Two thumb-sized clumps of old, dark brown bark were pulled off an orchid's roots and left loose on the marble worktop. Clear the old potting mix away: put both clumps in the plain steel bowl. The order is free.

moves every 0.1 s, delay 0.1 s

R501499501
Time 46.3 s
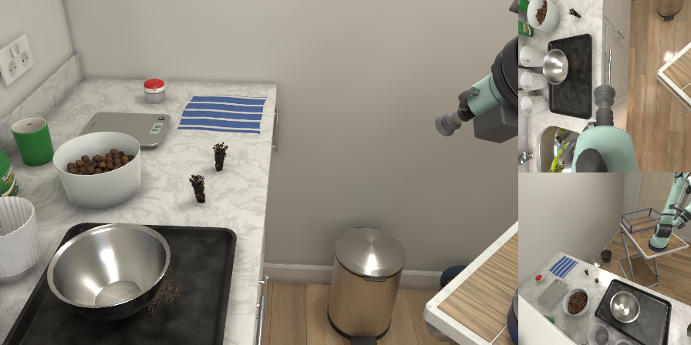C533 R552559369465576555594530518040e659502369

R500500500
R496502500499499499500
R491505500497497498500e490496496
R484508500495496497500e485493493
R478511501493495496500e477491492
R471515502492493496500e470489492
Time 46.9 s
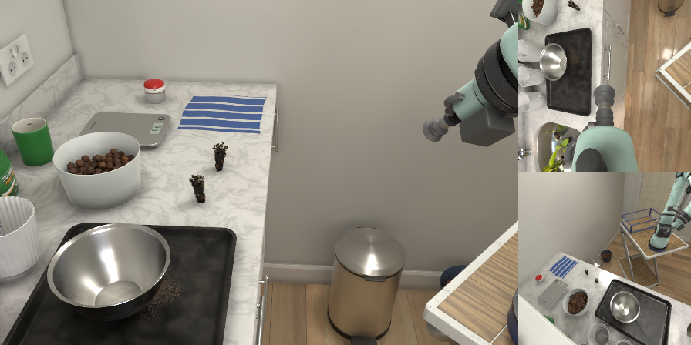C533 R548561369465579551594528520040e655500367

R465518504490492496500e464488493
R460520508489491497500e458488493
R456522513489491499500e453490495
R452524519489492502500e448491498
R449526526489492504500e444494503
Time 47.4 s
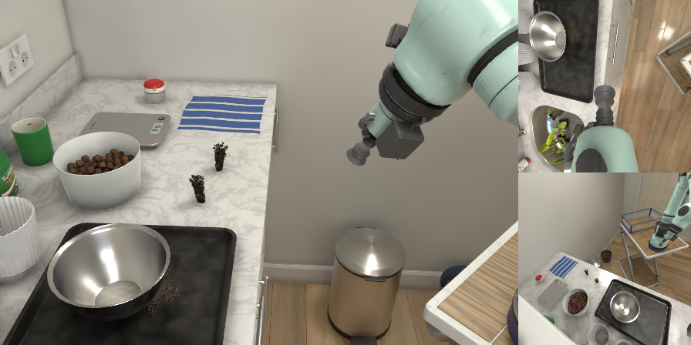C533 R528571372465589530592526529040e633494363

R449528535490493506500e441497507
R450529545492494509500
R453529555496496512500
R458530564500498513500
R465531572503500513500
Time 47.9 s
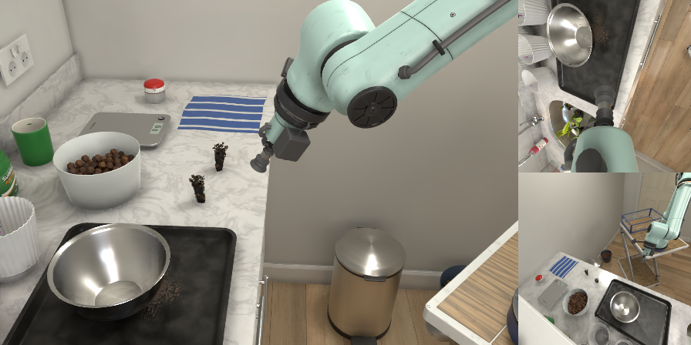C533 R499587392452587511584542535040e600493368

R474531578506501514500
R483530582509502513500e453520534
R493529582511504511500e458522535
R502528580513505509500e464524535
R509526574514505507500e470524533
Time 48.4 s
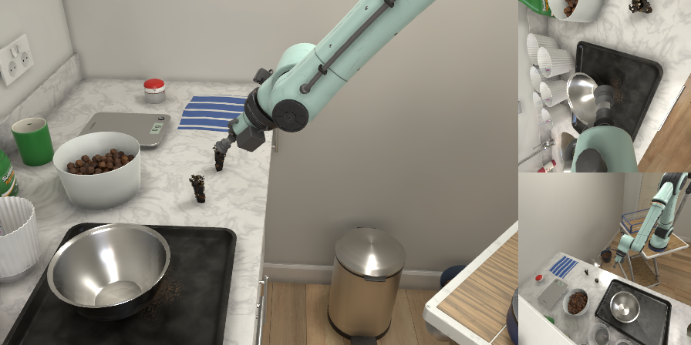C533 R485605434434572522574555539040e573503385

R514523566515505505500e475523531
R517521558514505504500e480522527
R518517548512505502500e485519523
R516513537510504501500e489515518
R513508525507503501500
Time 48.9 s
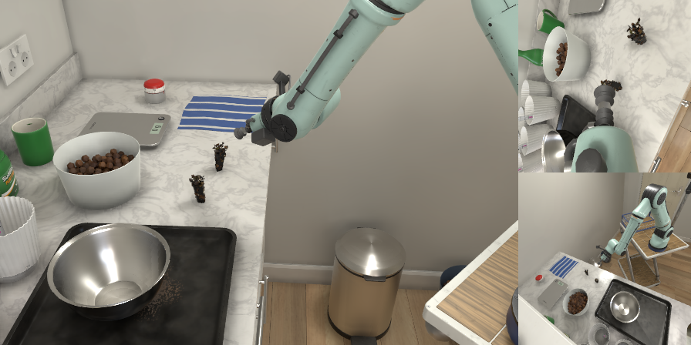C533 R491618469432558544573551546040e560515401

R509504515504502500500
R504501506
hold
hold
hold
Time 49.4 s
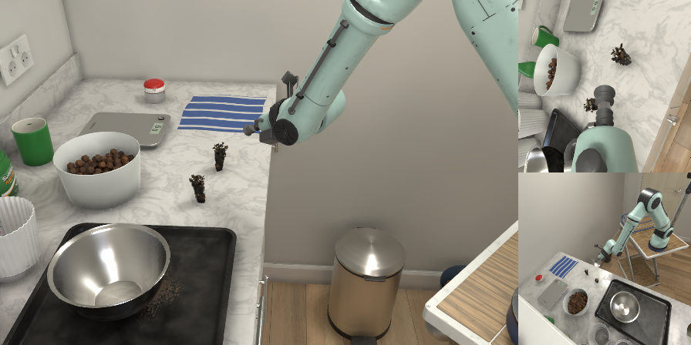C533 R494620477433554550574548547040e558518405

hold
R502499499
R502498499
R502497499
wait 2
R499500503498500496500
R495500507495501492500
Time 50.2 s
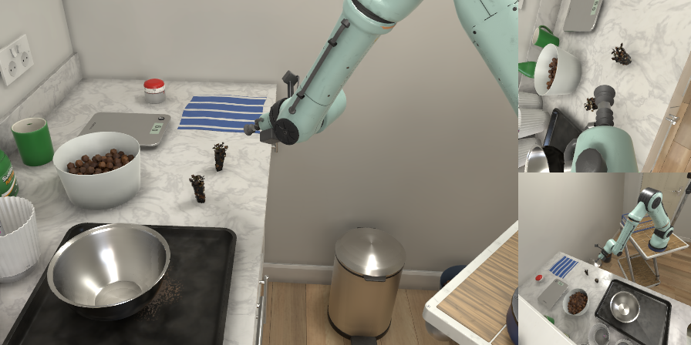C533 R494620477433554550574548547040e558518404

R492501510493501488500
R491501511492501486500
R491501512490502485500
R490501513489502485500
R490501513489501486500
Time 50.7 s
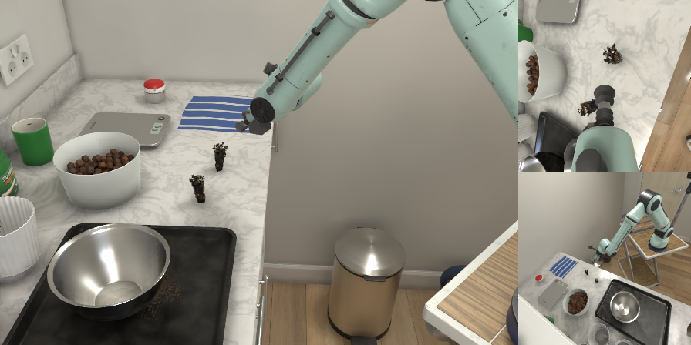C533 R489621482449574543585536540040e555520405

R491501512489500487500
R491501512488500487500e496519523
R491502513488501487500
R490504512487501487500
R491505511487500487500
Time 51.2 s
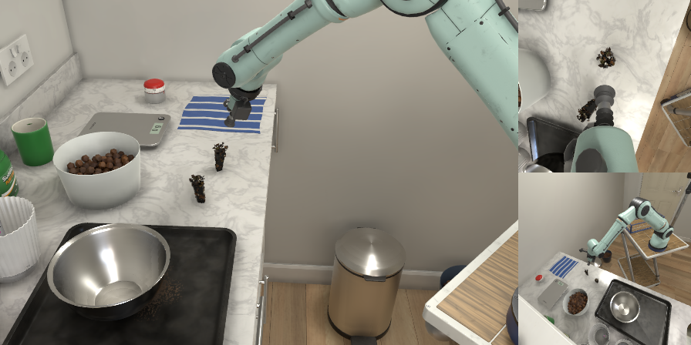C533 R483623489471592526592520532040e553529416

R492507511488500487500
R494509509488500488500
R497509506490500490500
R499508503493500492500
R500505501496500495500
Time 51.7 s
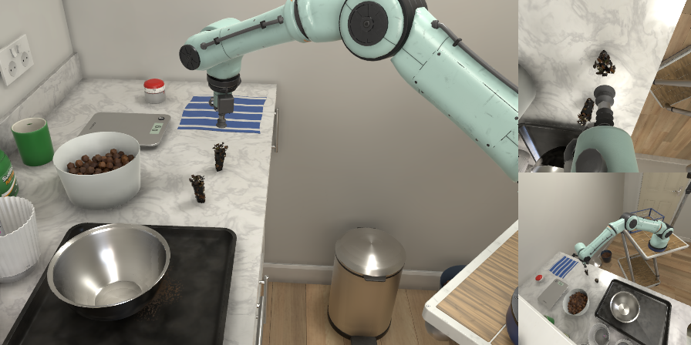C533 R479627494494600505595505529040e546549428

R501503500497500497500
hold
hold
hold
R500507500500500500460
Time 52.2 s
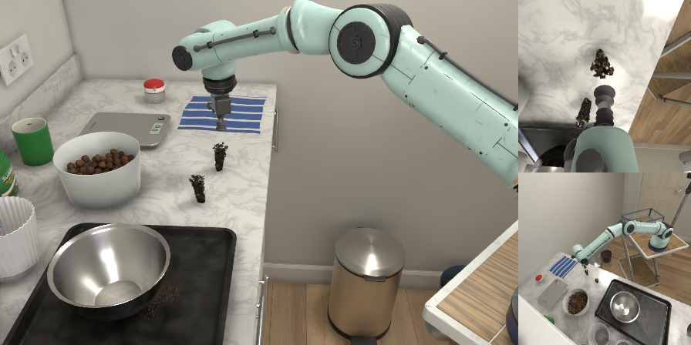C533 R478629495499600500596500529040e543556430

R498515501
R498523501
R499526501
R500523500
R501514500
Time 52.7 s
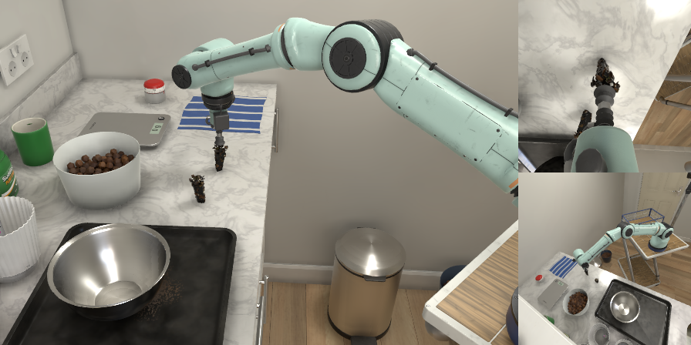C533 R477640495500600500596500529000e541562431

R501508500
R501504500
hold
hold
hold
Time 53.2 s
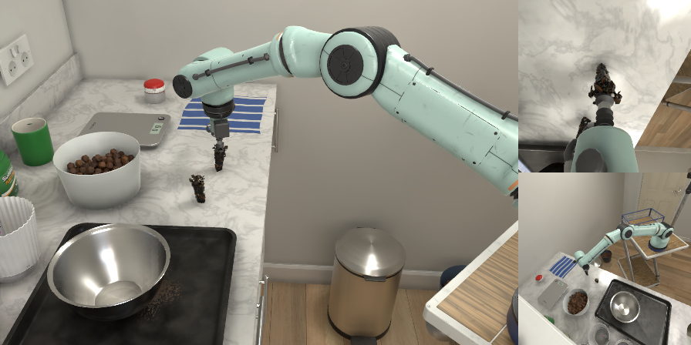C533 R477644495500600500596500529000e541565432

hold
R501486497504500504500
R499473493507499508500
R497464483509498511500
R495465473510497513500
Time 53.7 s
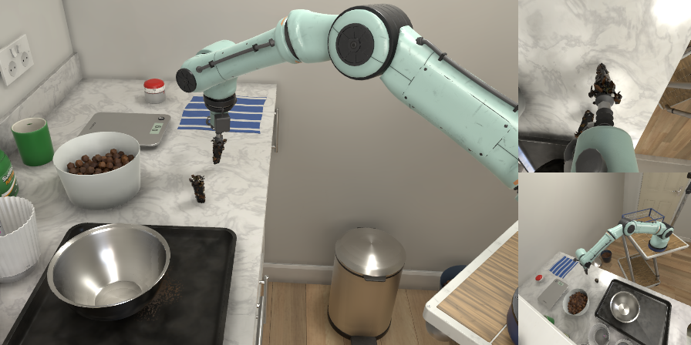C533 R476637493492599507595506531000e543556429

R493468466511495514500
R492475462510494514500
R491480460509494514500
R491484459509494514500
R491487458509493514500
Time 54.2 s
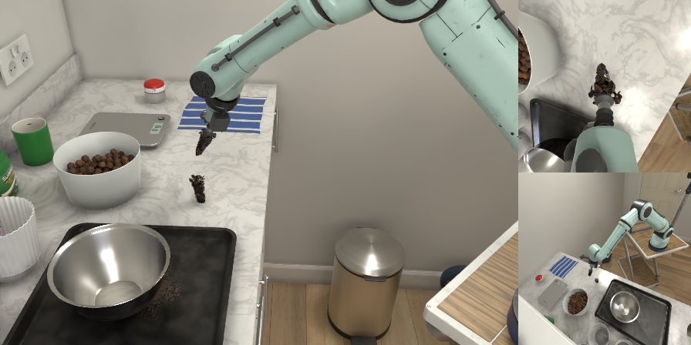C533 R472623473464591522587524542000e550529412

R490489458509493515500
R490491458508493515500
R490493457507493515500
R490494457507492515500
R489496457507492515500
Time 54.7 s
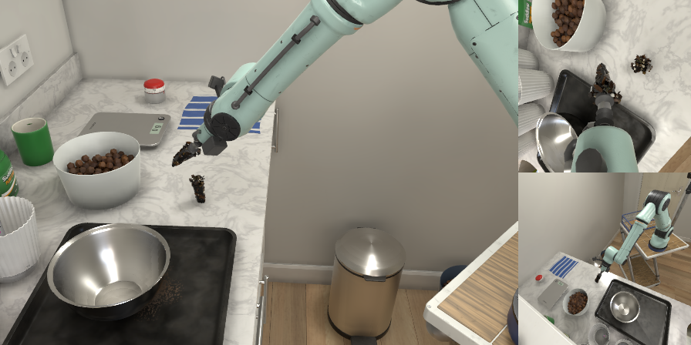C533 R467618449438573528572539558000e552518394

R489497455506492514500e497497479
R488498452505491512500e498497483
R488498450502491508500
R487500448500491504500
R487501449500490501500
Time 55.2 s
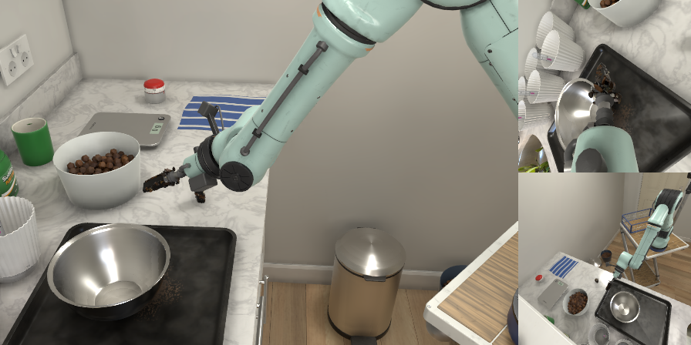C533 R461617423420556521552547571000e550516382

R488502449500490500500
R488503449500490500500e497500484
R488504451500491500500e496502485
R491504460500493500500e496502487
R494503471500495500500
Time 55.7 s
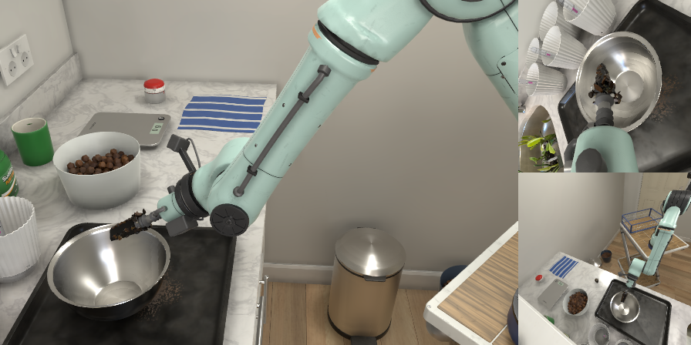C533 R455619395417556507539547579000e549516372

R497501485499497500500
R499500496
hold
hold
hold
hold
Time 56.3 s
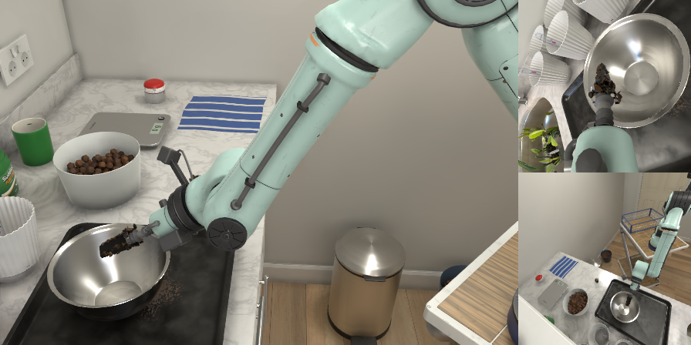C533 R454620390417556504536548580000e548517370

R500500501
R500500502
R500500502
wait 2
R495503500500500495500
R489507499500500490500
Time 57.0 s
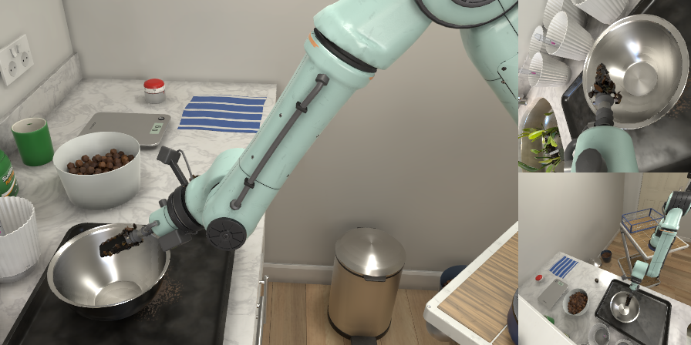C533 R454620390418557504536547580000e548517370

R486512498499499486500
R485515499499499483500
R487518500499500482500
R489520499499500482500
R492522500499500482500
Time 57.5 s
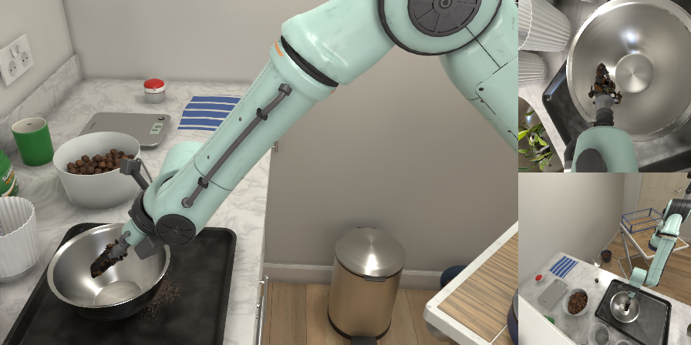C533 R446629389438578502548536580000e541522368

R494522500499500483500
R497519500499500487500
R499517500500500491500
R500514500500500495500
R500510500500500498530
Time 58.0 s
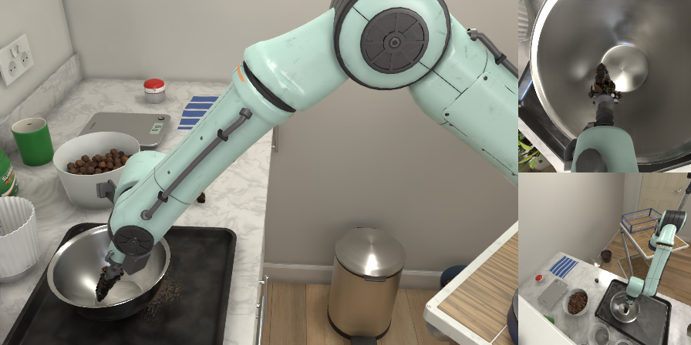C533 R443640389459591502555523580000e533532370

R500504500
R501501500
R501499500
hold
hold
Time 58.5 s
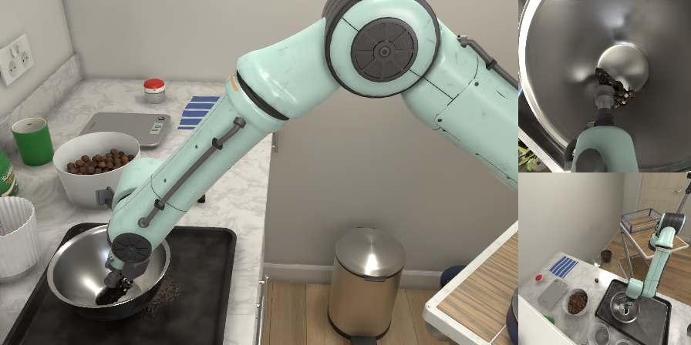C533 R443642389460592502555523580040e532534370

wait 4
R502498499
R502497499
R502497499
hold
hold
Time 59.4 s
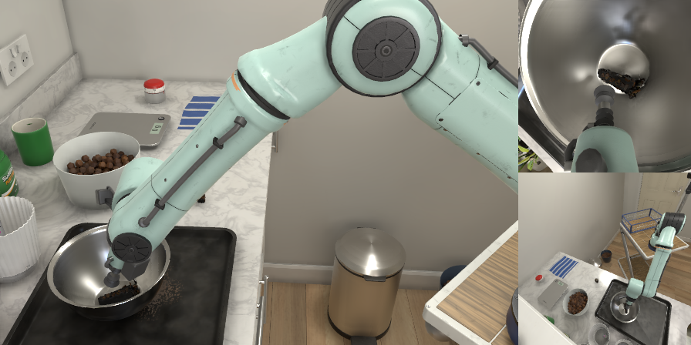C533 R443642389460591502555523580040e532534370

R505485501500500501500
R509470503500500502500
R512460508500501508500
R513459513501503514500
R514462520501504516500
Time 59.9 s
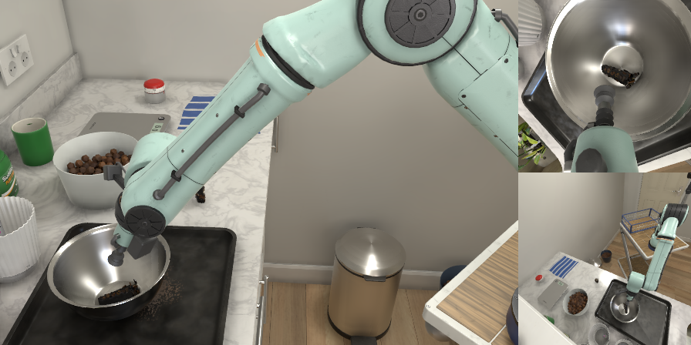C533 R447629391452588503554527580040e538526371

R515467524501504517500
R514473529502505517500
R514479532502506516500
R515485538502507513500e512492516
R515488542502507509500
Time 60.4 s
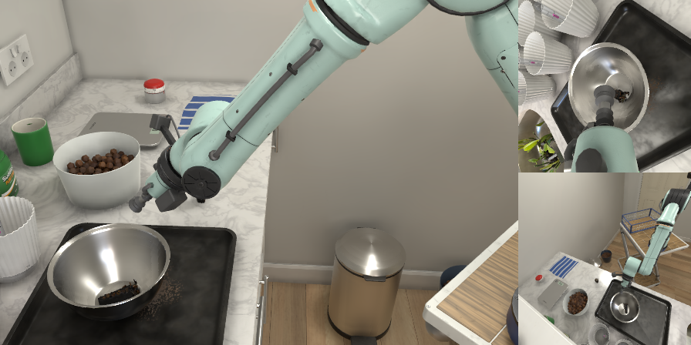C533 R454615407429569510551542575040e550515374

R514493541500507499500
R512497537497507489500
R511500536495507484500
R511503535495506483500
R511505535495506484500
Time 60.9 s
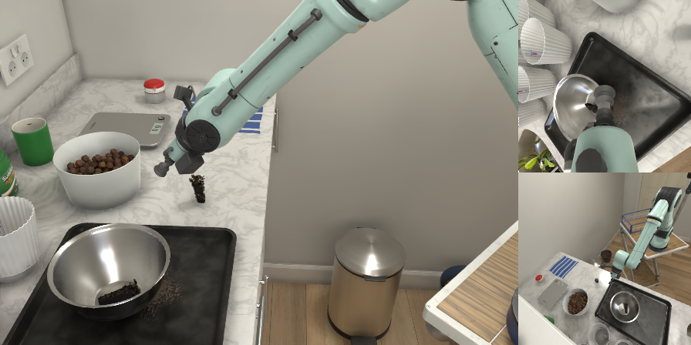C533 R459613428440578517565536566040e553514383

R511508534495506484500
R510510533494506484500
R510512532493506484500
R510513532493505484500
R510516531493505485500
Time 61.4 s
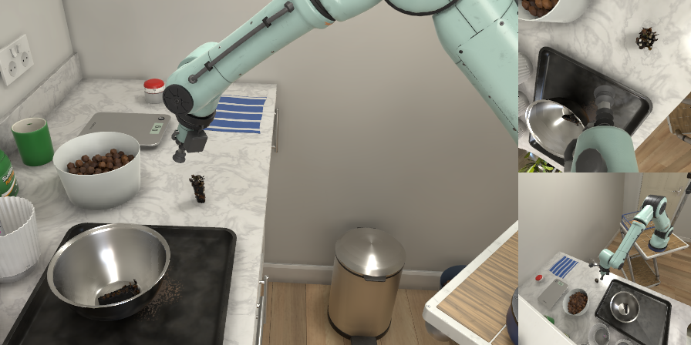C533 R464619447468594513581520555040e548522396

R510519530493505485500
R509520528493505485500
R507518521494504487500
R506515514495502491500
R505510509497501494500
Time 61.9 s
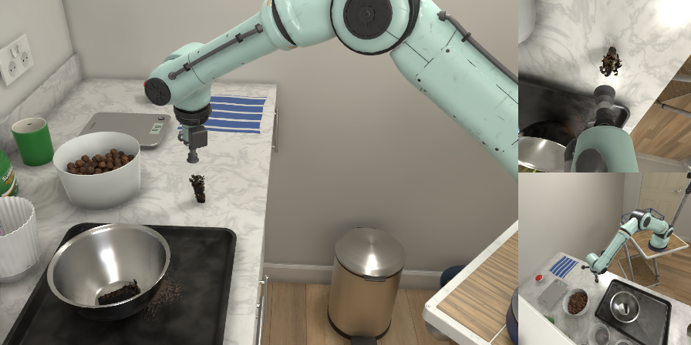C533 R467630461495600502588503547040e540538410

R503505505498501497500
hold
hold
R502499500500500500500
hold
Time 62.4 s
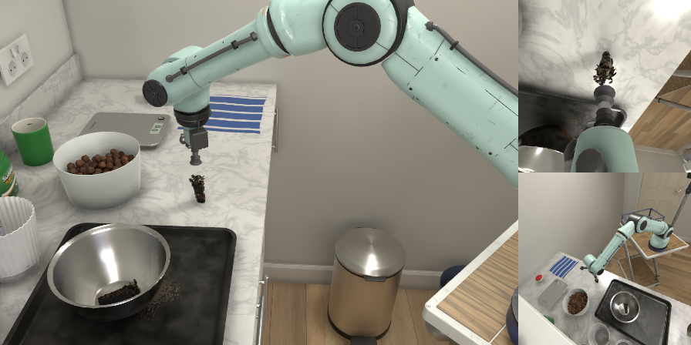C533 R468632463499600500589501546040e538543413

hold
hold
R501511500500500500460
R502522500e492513500
R502524500
R502518500501500500500
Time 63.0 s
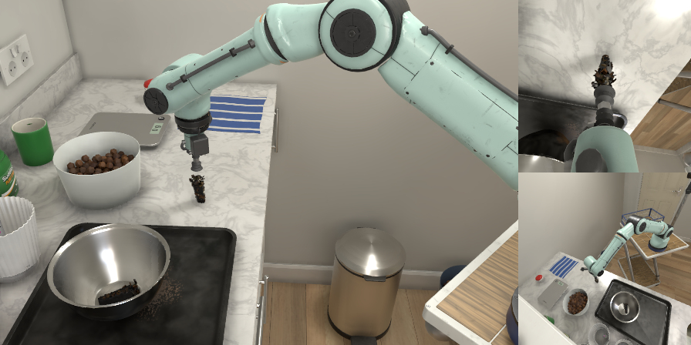C533 R468638463500600500589501546040e536546413

R502513500
R501507499
R501502500
hold
hold
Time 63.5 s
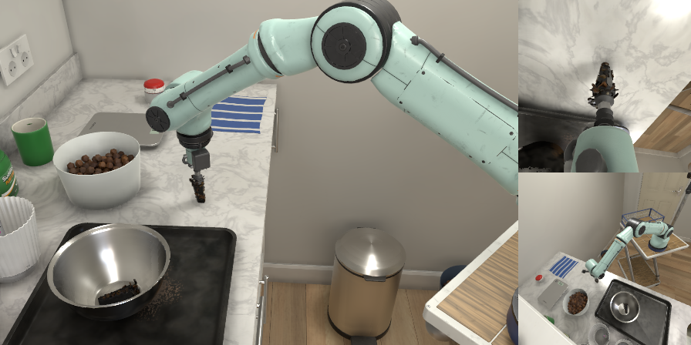C533 R468644463500600500589500546000e535549413

R501487499502500504500
R500474496505500508500
R499464488507498511500
R497463480507497513500
R495466473508496515500
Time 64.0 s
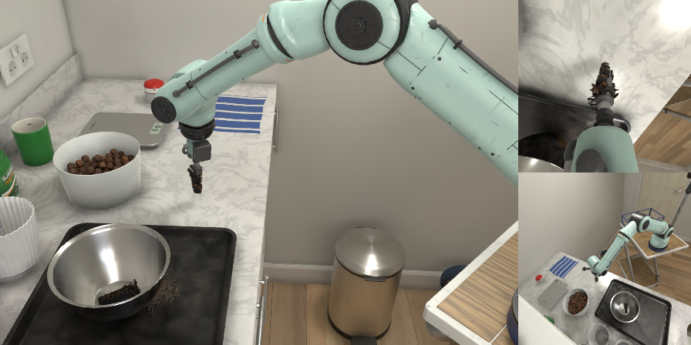C533 R468635461489599506588507547000e539539409

R494471468508495515500
R494477465507494514500
R493482463507494514500
R492486461506493514500
R492488461506493514500
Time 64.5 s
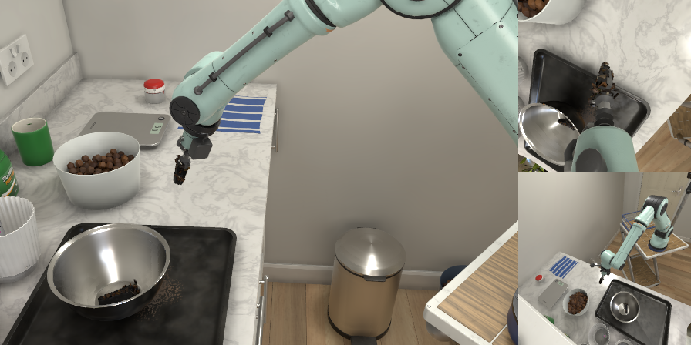C533 R465621443461591517579523557000e548521393

R492491462506493515500
R492494461505493515500
R493496460504493515500
R492497460504493515500
R492500461503493515500
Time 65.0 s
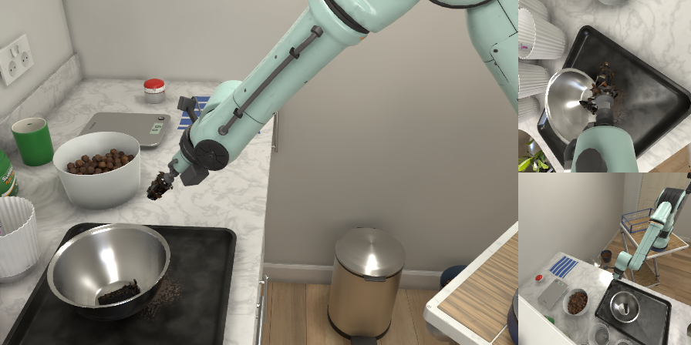C533 R461617421436575518562537569000e551515378

R491501460502492515500e497501489
R491503457501491512500e496502492
R491505456500491508500e495503492
R493505463500493504500e495503493
R495503474499495501500e497502495
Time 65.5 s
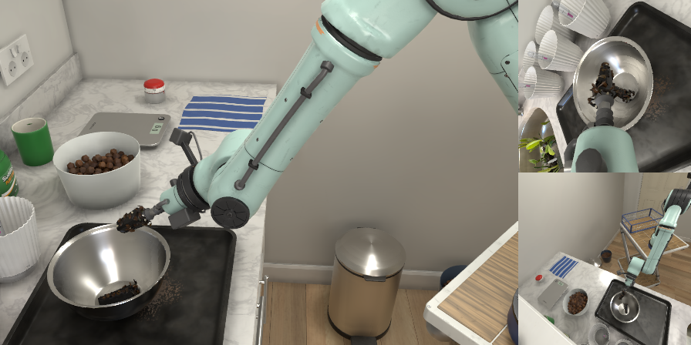C533 R456618398418557509541547578000e549515371

R497501486499496500500
R499500496
hold
hold
hold
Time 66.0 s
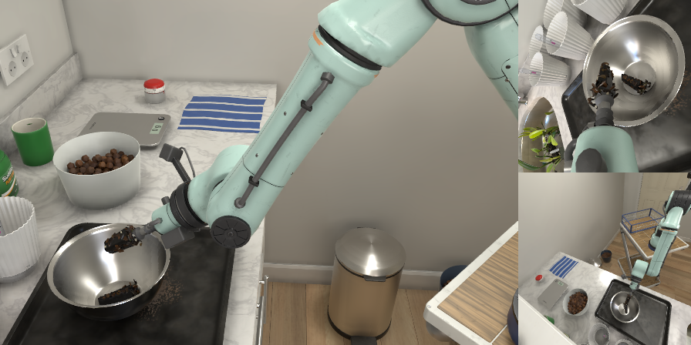C533 R455619390417556504536548580000e548516369

hold
R500500501
R499500501
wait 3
R496503504500501495500
R490507508499502490500
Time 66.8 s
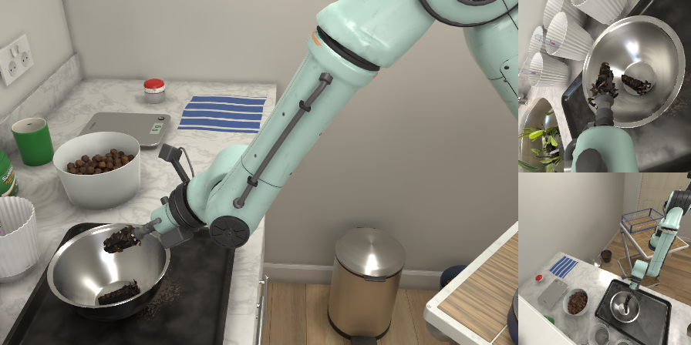C533 R454619391418557504537547580000e548516370

R486512510499502486500
R485516510499501483500
R486518509498501482500
R488520508498501482500
R491522507499501483500
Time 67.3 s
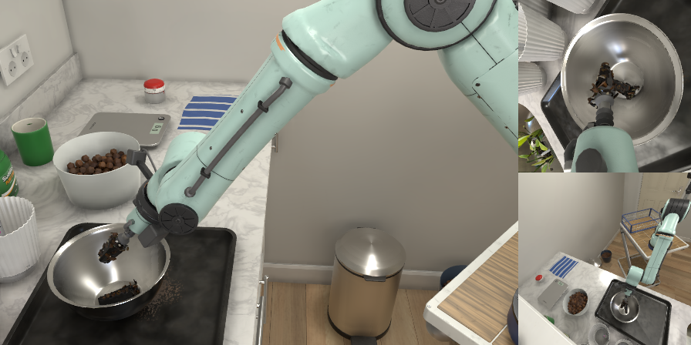C533 R446628395438578504551536578000e542522371

R494523505499501483500
R497521503498501487500
R498519503499500491500
R499515501
R500510500500500499530
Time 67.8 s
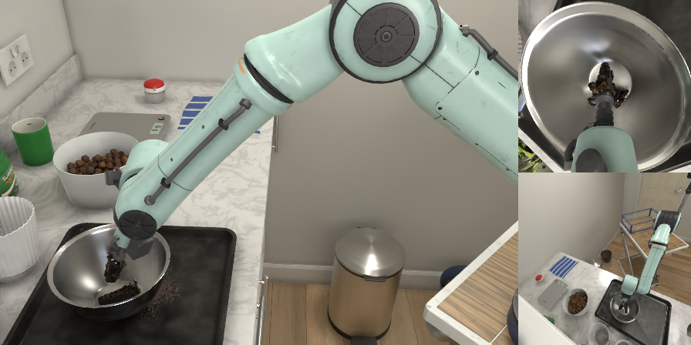C533 R443640397459591504559523577000e533533376

R501505500
hold
hold
hold
hold
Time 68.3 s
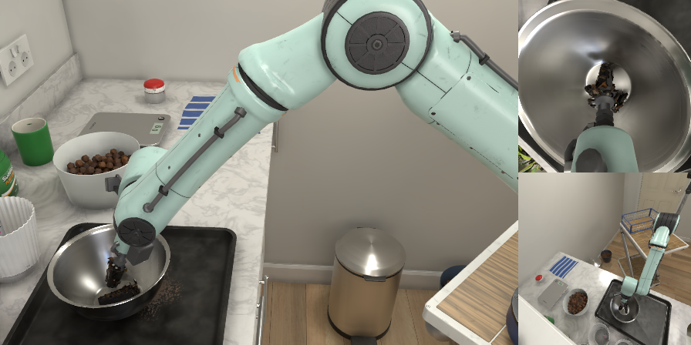C533 R443642398459591504559523577040e532535376

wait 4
R502498499
hold
hold
hold
R506486499
R510473498500500502500
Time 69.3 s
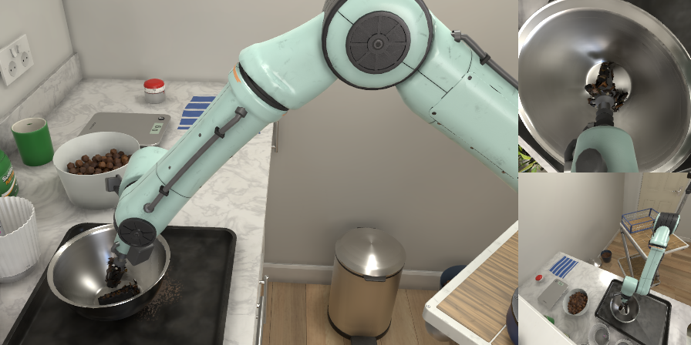C533 R444642397460591504559523577040e532534376

R514466497501500507500
R516466496501499513500
R518467495501499516500
R519469494501499516500
R520471493502499516500
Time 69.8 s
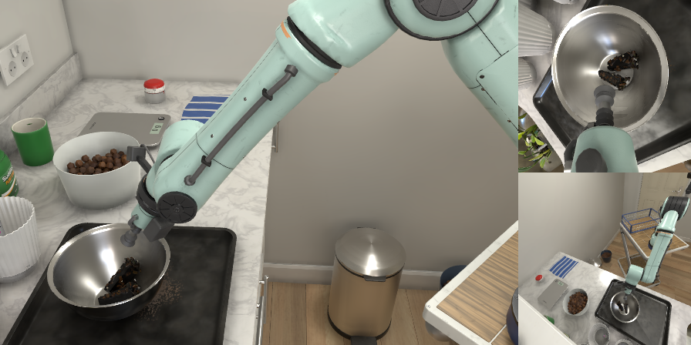C533 R451624395442581504553534578040e544521373

R521473492502499516500
R522475491501499516500e524481495
R523477490501499516500e524483500
R520482492501499513500e518488500
R515487493501499509500
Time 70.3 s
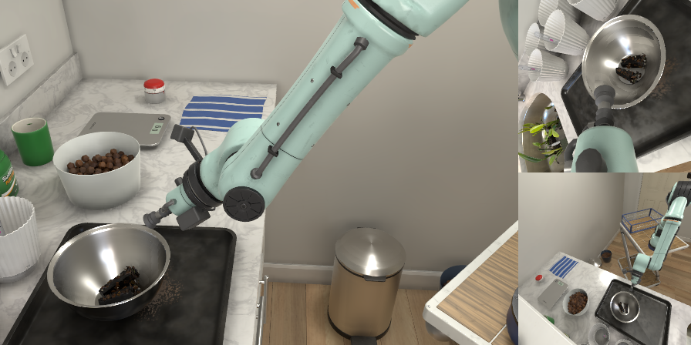C533 R463611391421561504539546580040e557509369

R508493496501499505500
hold
hold
hold
hold
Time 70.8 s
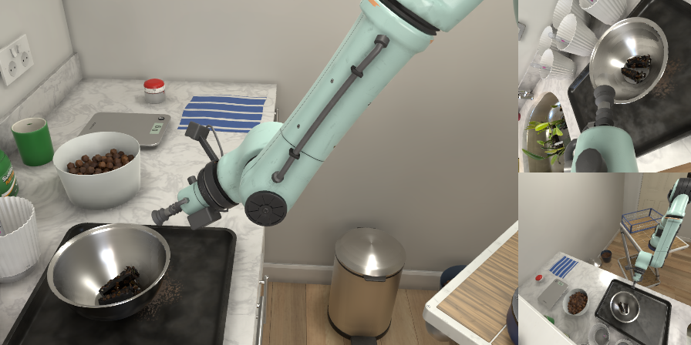C533 R465609390417556504536547580040e561507368

hold
hold
hold
hold
hold
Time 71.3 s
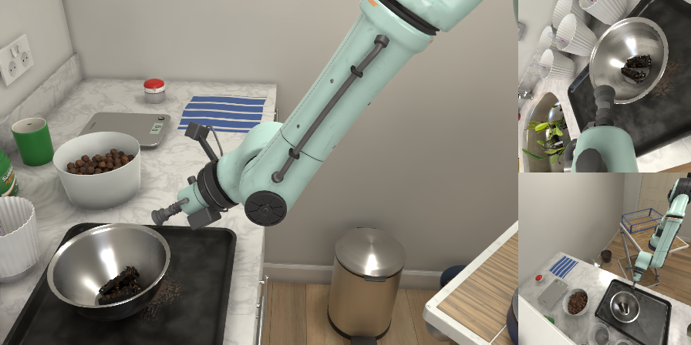C533 R465609390417556504536547580040e561507368

done
